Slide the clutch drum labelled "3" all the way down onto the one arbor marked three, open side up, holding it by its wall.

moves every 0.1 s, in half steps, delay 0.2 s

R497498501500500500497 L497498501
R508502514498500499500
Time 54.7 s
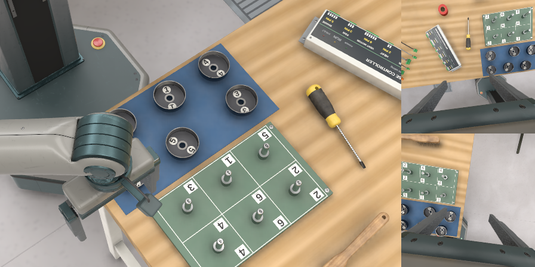C565 R476756337500600500420500440128e395708353 L565733450500600500420500440128e567679535

R523510533496500498495
R544518561494500494500
R562526582494500494495
R574530598494500494500
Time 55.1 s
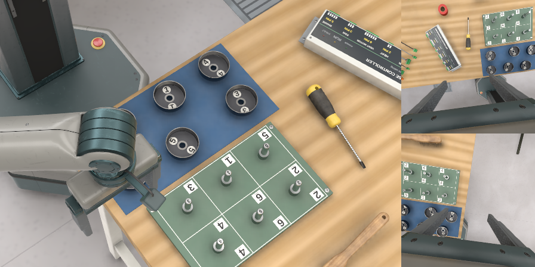C565 R480757341501600498420500441120e397709353 L565733450500600500420500440128e567679535

R582534604494500494495
R581534606494500494500
R581534606492500493495
R579534605492500493500
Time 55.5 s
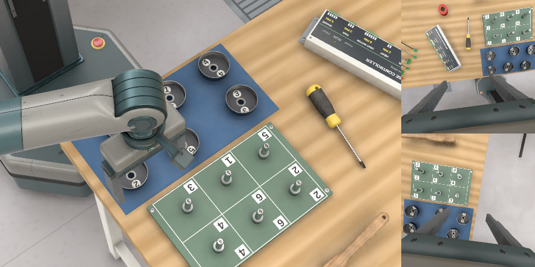C565 R491762356503600495420500441110e404710354 L565733450500600500420500440128e567679535

R579534605494500494495
R580532603494500494500
R580534603494500494495
R580536603492498493500
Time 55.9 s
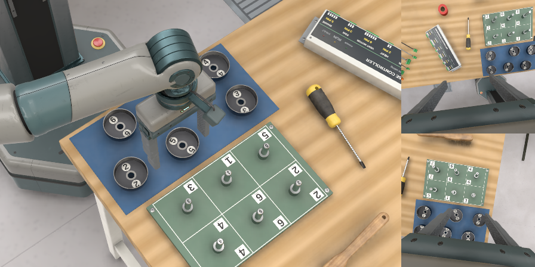C565 R507769375506599490419499441100e421713360 L565733450500600500420500440128e567679535

R579538605494498494500
R578540603495500493500
R578544603495500493500
R576550599493500492500
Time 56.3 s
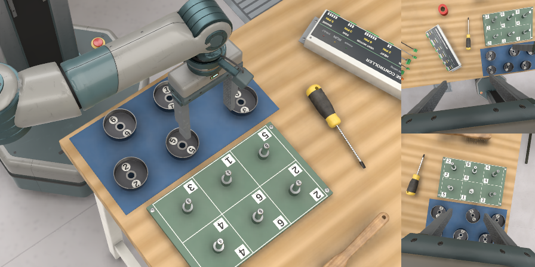C565 R519774390509599486420499440095e432714366 L565733450500600500420500440128e567679534

R574558598492500493500
R566562587492500493500
R553566573492498493500
R537558548
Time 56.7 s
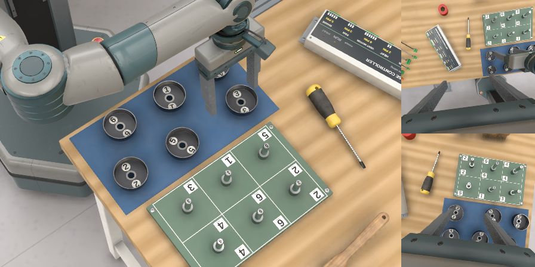C565 R533785409512598482419499441095e450720380 L565733450500600500420500440128e567679534

R519548528496500495500
R507530513
R502516505499500497500
hold
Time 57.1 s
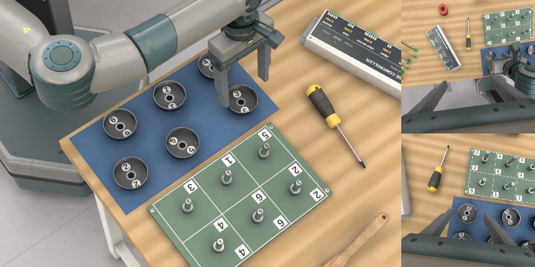C565 R539794415515597479420499441095e456724385 L565733450500600500420500440128e567679534

hold
hold
hold
hold
hold
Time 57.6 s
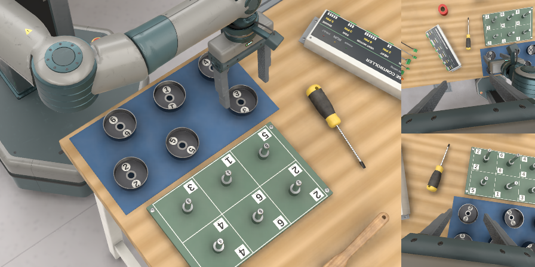C565 R539795415515597479420500440095e456725385 L565733450500600500420500440128e567679534

R495496502
R493496501
hold
hold
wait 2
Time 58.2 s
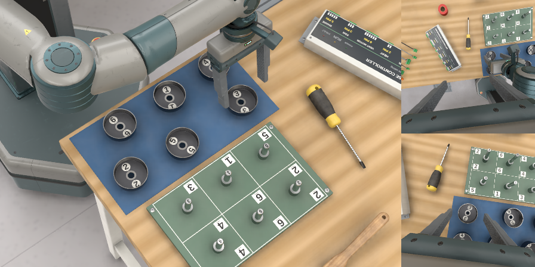C565 R538794415515597479420500440095e455725385 L565733450500600500420500440128e567679534

R498516499
R498536499
R498550499
R500550500
R497540501
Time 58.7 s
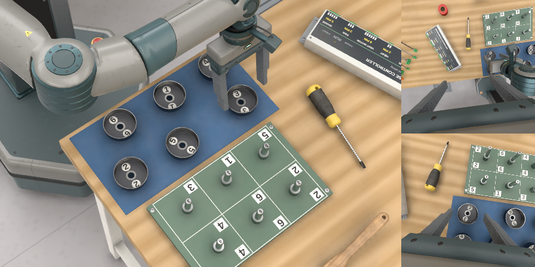C565 R538799415515597479420500440095e455728385 L565733450500600500420500440128e567679534

R497530501
R497516501
hold
hold
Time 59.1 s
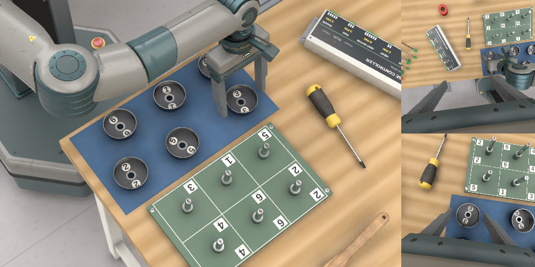C565 R539805415515597479420500440095e456731385 L565733450500600500420500440128e567679534

R497498501500500500460
R497498501500500500460
R497498501500500500460
R497498501500500500460
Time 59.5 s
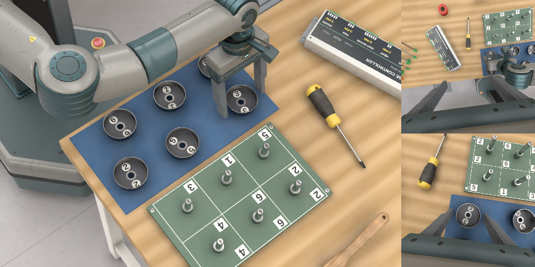C565 R539806415515597479420500440069e456732385 L565733450500600500420500440128e567679534

R497498501500500500490
R497498501500500500490
R497498501501500498490
hold
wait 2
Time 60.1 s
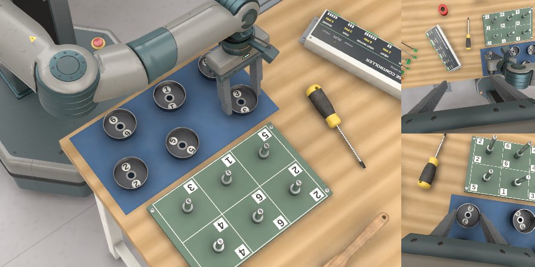C565 R539806415515597479420500440069e456732385 L565733450500600500420500440128e567679534

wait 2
R497472501
R496444500
R492408489498500499500
R484390475
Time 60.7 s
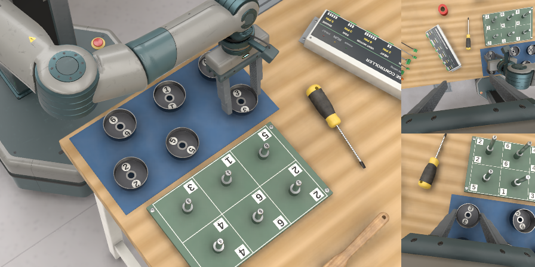C565 R539804415515597480420500440069e455731385 L565733450499600500420500440128e567679534

R470402447
R458424420
R445458397
R439478387
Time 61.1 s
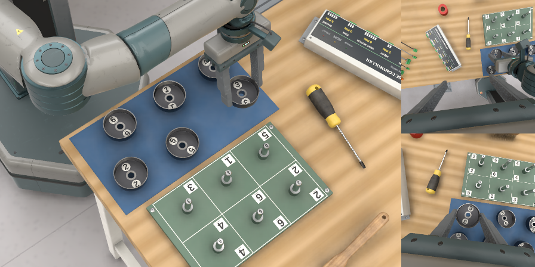C565 R535787408516596479420500440069e450720380 L565733451499600500420500440128e567679534

R437492383
R438496381
R437498383
R438498381
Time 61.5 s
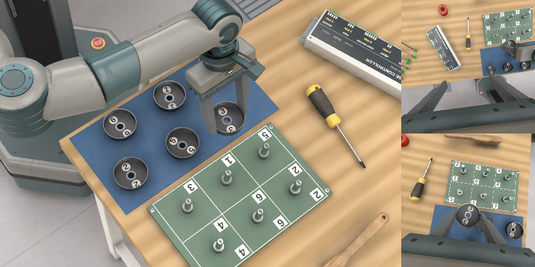C565 R527784391516597479420501440069e440719371 L565733450499600500420500440128e567679534

R438498381
R438498384
R444502394
R450506408
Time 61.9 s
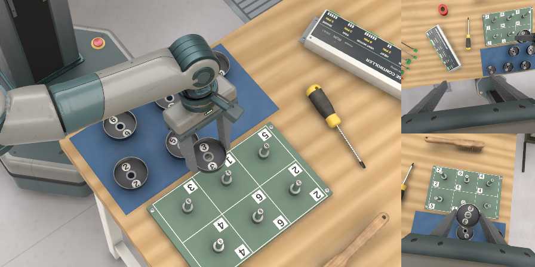C565 R516785369516597479420500440069e423720360 L565733450500600500420500440128e567679535

R464514432
R474520456
R485520478
R491514491
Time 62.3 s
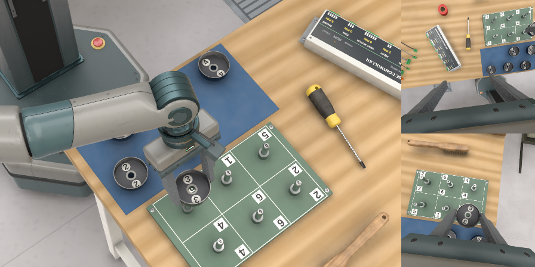C565 R510786356516597479420500440069e415721357 L565733450500600500420500440128e567679535

hold
hold
hold
R497498501
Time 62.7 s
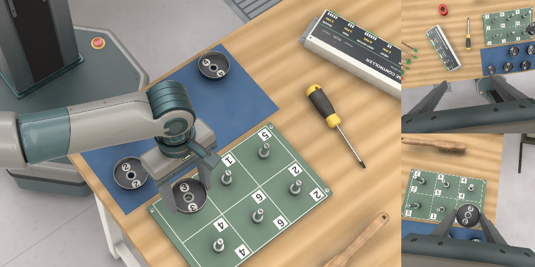C565 R509789354516597479420500440069e413723356 L565733450500600500420500440128e567679535

R497502501
R497506501
R497510501
R497510501
R497512501
R497512501
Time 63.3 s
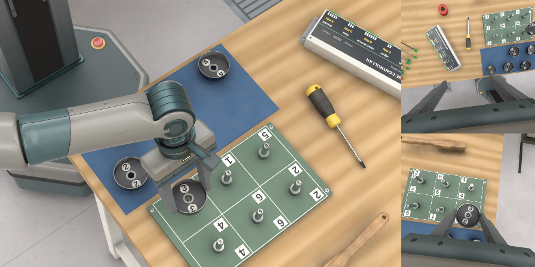C565 R509790354516597479420500440069e413723356 L565733450500600500420500440128e567679535

R496512500
R496512500
R496512500
R496514500
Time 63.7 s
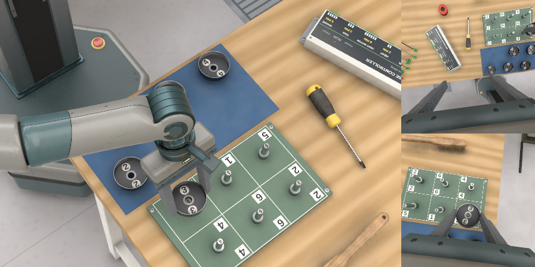C565 R509793354516596479420500440069e413725356 L565733450500600500420500440128e567679535

R496514500
R496512500
R497512501
R497512501
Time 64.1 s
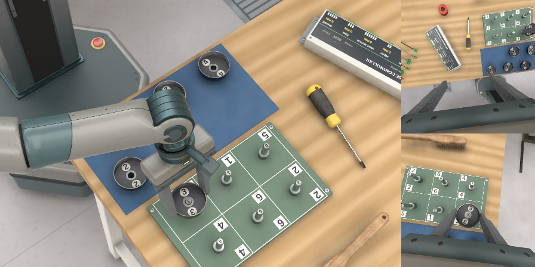C565 R509796354516597479420500440069e413727356 L565733450499600500420500440128e567679535

R497512501
R497512501
R496512500
R496512500
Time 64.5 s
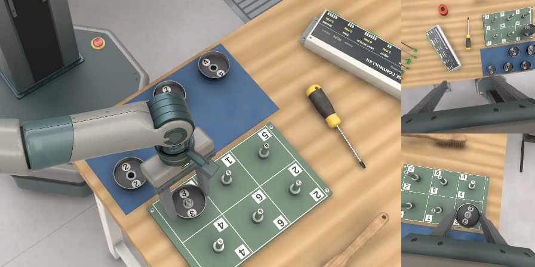C565 R509798354516597479420500440069e414728356 L565733450500600500420500440128e567679535

R496508500
hold
hold
hold
R497498501
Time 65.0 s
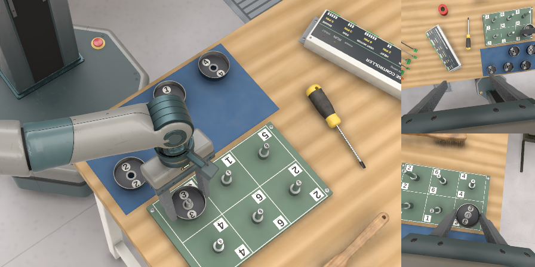C565 R509800354516596479420500440069e413729356 L565733451500600500420500440128e567679535

hold
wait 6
R497498501500500500523
hold
hold
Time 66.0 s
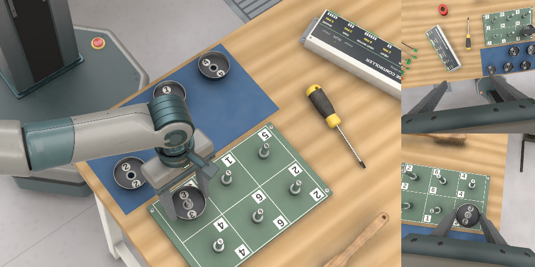C565 R509800354516597479420500440072e414729356 L565733450500600500420500440128e567679535

hold
R497496501
R497482501
R496462500
R496434500
R497410501
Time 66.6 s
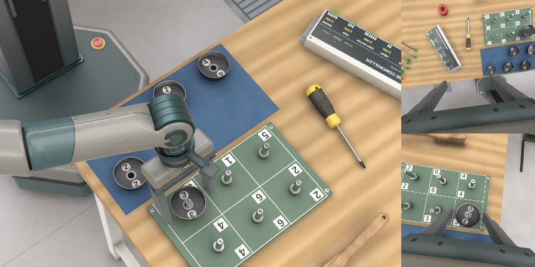C565 R509798354515597479420500440092e414727356 L565733450500600500420500440128e567679535

R497394501
R496390503
R497404501
R497426501
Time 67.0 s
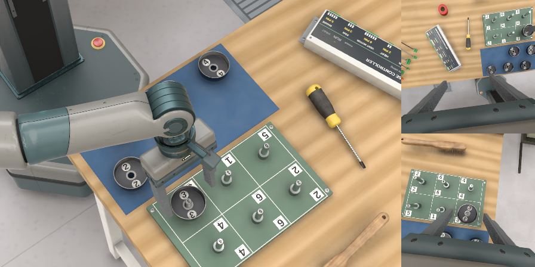C565 R509787354516596479420500440092e413721356 L565733450500600500420500440128e567679535

R496454500
R497476501
hold
hold
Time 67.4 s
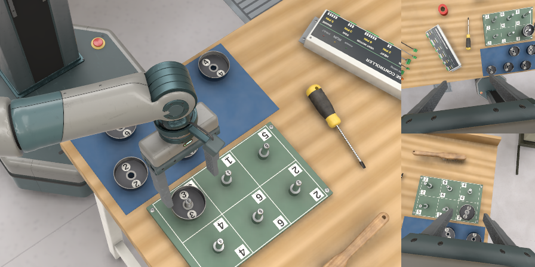C565 R509773354516597479420500440092e413714357 L565733450500600500420500440128e567679535

hold
hold
hold
hold
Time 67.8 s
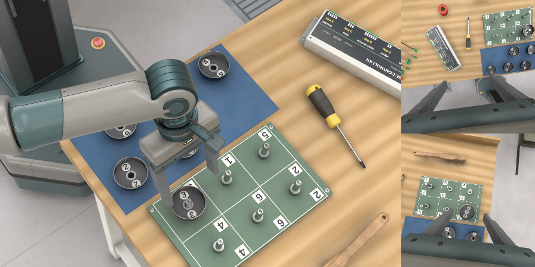C565 R509772354516597479420500440092e414713357 L565733450500600500420500440128e567679534

hold
hold
hold
hold
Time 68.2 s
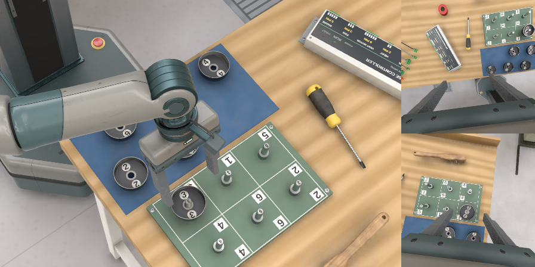C565 R509772354516597479420500440092e414713357 L565733450500600500420500440128e567679535

done
